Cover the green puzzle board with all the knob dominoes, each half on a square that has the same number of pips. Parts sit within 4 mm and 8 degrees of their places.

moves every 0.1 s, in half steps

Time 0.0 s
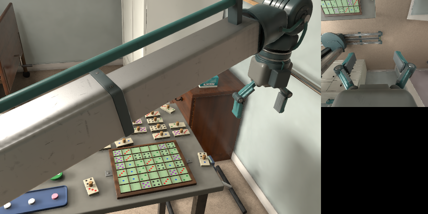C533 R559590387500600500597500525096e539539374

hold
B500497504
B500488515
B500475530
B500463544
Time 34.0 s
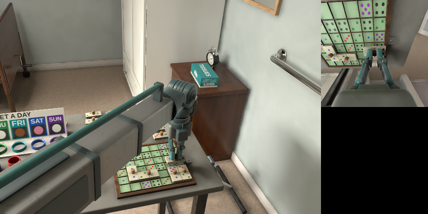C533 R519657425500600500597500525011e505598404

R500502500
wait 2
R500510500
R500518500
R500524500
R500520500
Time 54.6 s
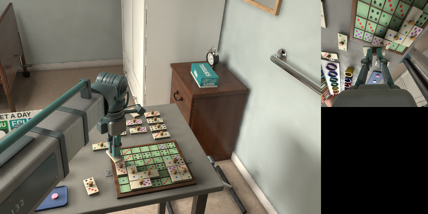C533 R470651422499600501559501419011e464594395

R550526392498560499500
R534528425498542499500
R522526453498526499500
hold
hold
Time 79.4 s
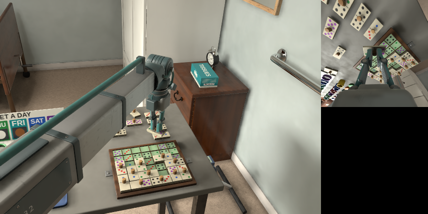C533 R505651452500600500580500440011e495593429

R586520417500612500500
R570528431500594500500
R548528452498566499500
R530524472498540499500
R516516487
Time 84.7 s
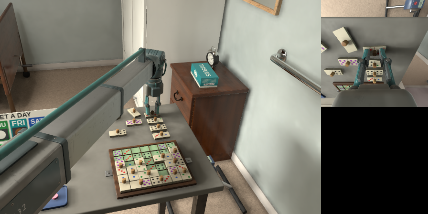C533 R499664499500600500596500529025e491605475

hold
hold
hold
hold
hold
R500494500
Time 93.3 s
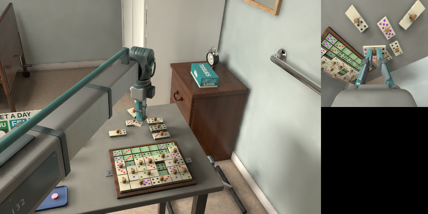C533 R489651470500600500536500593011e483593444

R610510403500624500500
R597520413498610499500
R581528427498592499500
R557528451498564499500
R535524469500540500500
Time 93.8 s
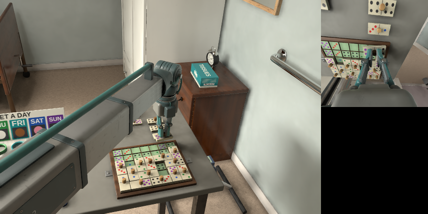C533 R511655450500600500594500534011e500597428

R516516487500520500500
hold
R500502500
hold
hold
R500510500
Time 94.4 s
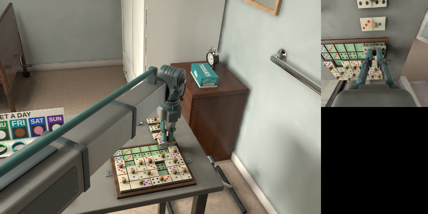C533 R513657448500600500597500525011e501599426

R501518498
R501524498
R500520500
R500514500
R500508500500498500515
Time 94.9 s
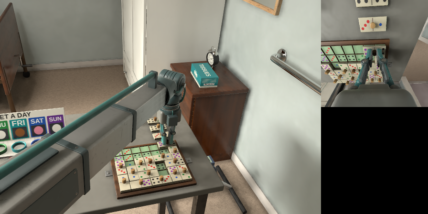C533 R513661448500600500597500525011e501602426

hold
hold
hold
hold
hold
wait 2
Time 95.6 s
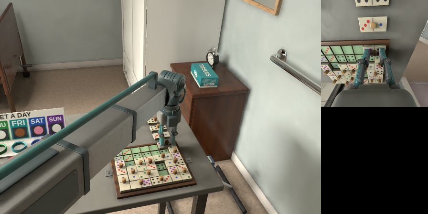C533 R513661448500600500596500526026e501602426

R496472512
R492450527
R483454560
R477482584
R478514582
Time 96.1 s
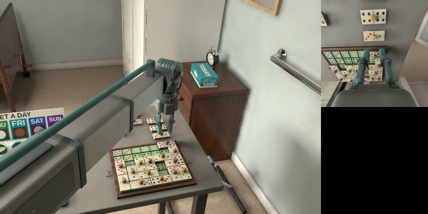C533 R510655458500600500596500526026e500597434

R484530559
R489526530
hold
hold
hold
hold
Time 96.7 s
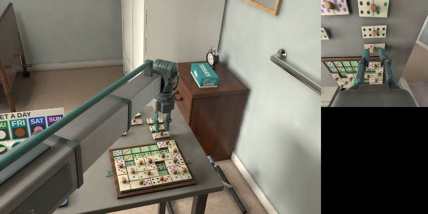C533 R508659464500600500596500526026e498600441

R502516501
R502532501
R501532498
R500520500500500500481
hold
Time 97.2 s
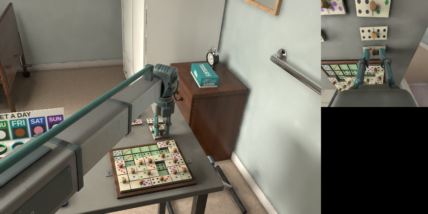C533 R508664464500600500596500526026e498604441

R500504500
hold
hold
hold
R500496500500502500500
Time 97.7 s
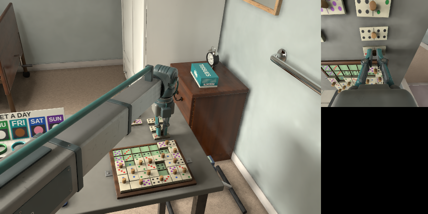C533 R508664464500600500596500526011e498605441

R497468495500506500500
R492436488500516500500
R478418470500536500500
R463422450500560500500
R446446429500588500500
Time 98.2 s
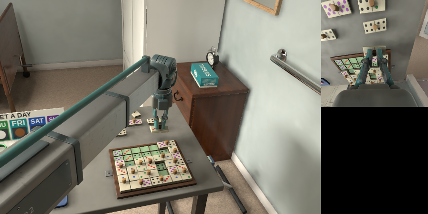C533 R506654461500600500599500513011e495595437

R434464412500608500500
R426484403500620500500
R424494399500626500500
R426504400499624502500
R431514407499618502500
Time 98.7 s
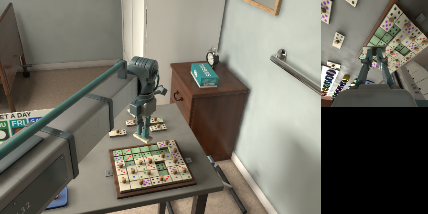C533 R490648440500600500572500430011e481591417

R442530421499600502500
R455542441500576500500
R473544463500548500500
R486536482500526500500
R495524493
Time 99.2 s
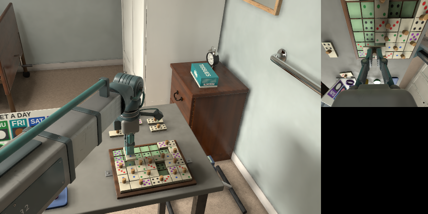C533 R481656428500600500526500404011e472597404

hold
hold
hold
R500508500
R500518500
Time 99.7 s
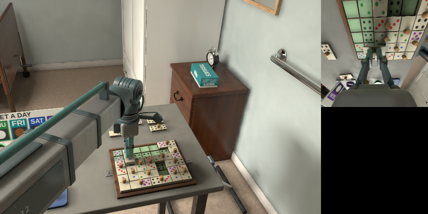C533 R481657428500600500525500403011e472598404

R500522500
R500520500
R500514500
R500508500500500500515
R500504500
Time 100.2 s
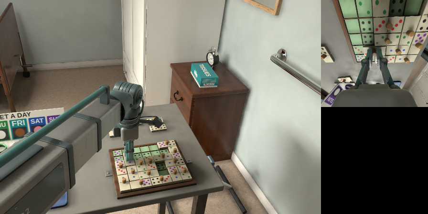C533 R481661428500600500525500403011e472602404

hold
hold
hold
hold
R500478500
R500460500
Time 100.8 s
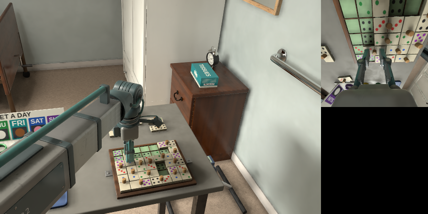C533 R481661428500600500525500403026e472601404

R500452503
R501462508500498500500
R500476528500496500500
R499490553500492500500
R499498588500488500500
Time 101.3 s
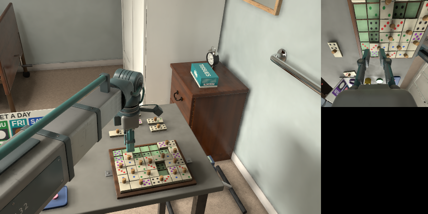C533 R481653433500600500528500404026e472595408

R498500616500484500500
R497500636500482500500
R498500641500482500500
R498500644500482500500
R497500646500482500500
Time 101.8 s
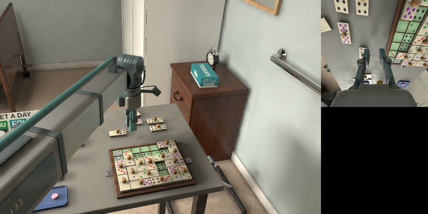C533 R481653462500600499540499408026e473595435

R497500646502480501500
R497500646502480501500
R496504640502482501500
R497510633500482500500
R499518611501486498500
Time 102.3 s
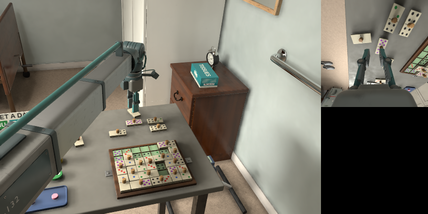C533 R480654492500600499552500415026e474596466

R499526586501488498500
R499526550
R500524526
hold
R500508503
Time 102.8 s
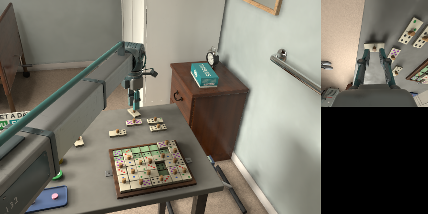C533 R480659501500600500556500417026e474600477

hold
hold
hold
R500516500
R500532500
R500532500
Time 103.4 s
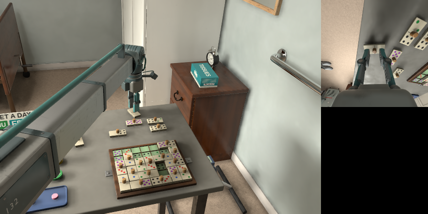C533 R480661501500600500556500417026e474603477

R500520500500500500481
hold
R500502500
hold
hold
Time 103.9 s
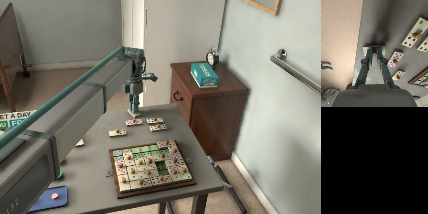C533 R480664501500600500556500417011e474605477

hold
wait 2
R500494500
R502468497500498500500
R503440490500494500500
R510428467500480500500
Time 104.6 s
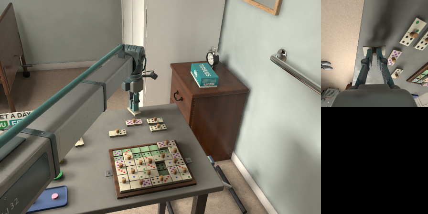C533 R480660501500600500557500418011e474601476

R517436440500464500500
R529460406500442500500
R536478378499424502500
R543494358499412502500
R546500348500406500500
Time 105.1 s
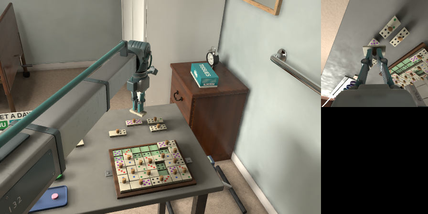C533 R486651481500600500586500449011e479593457

R548504346500404500500
R546510348498404499500
R541520364498414499500
R533528388498428499500
R524530422500450500500
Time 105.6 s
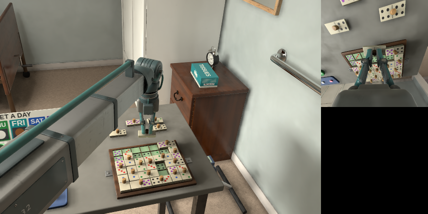C533 R495654450500600500599500512011e486596427

R514524453500468500500
R507516478
hold
hold
hold
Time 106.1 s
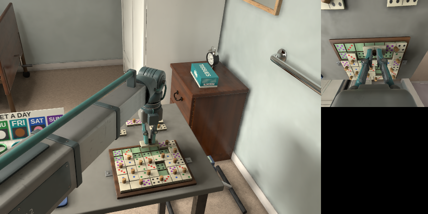C533 R497657444500600500597500526011e487598421

R500510500
R500520500
R500524500
R502520501
R500514500
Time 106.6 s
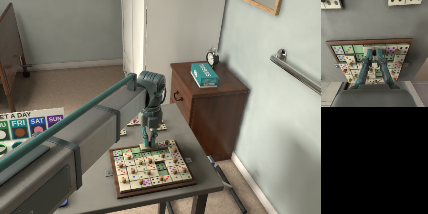C533 R497661444500600500597500526011e487601421

R500508500500500500515
R500504500
hold
hold
hold
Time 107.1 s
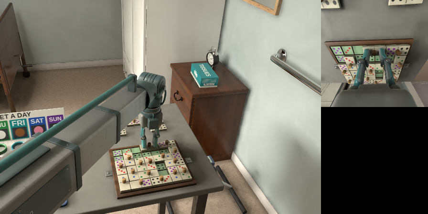C533 R497662444500600500597500526026e488602421

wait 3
R500478500
R500460503
R502452514
R504460531
R508476565500502500500
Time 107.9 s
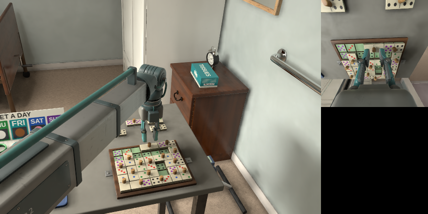C533 R498655446500600500597500526026e488597423

R511490598500504500500
R514500631500506500500
R516510650500506500500
R516518650500506500500
R514526636500506500500
